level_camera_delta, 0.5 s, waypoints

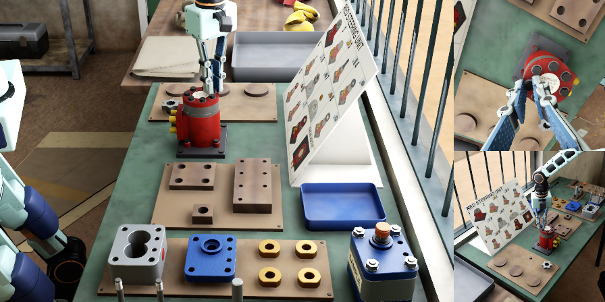R -43 559 1169, -1 100 0, -78 0 -62, 13. Base. Camera 1527, -1 53 85, 100 2 0

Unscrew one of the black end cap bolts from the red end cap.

R500500500500553500495 B500500500
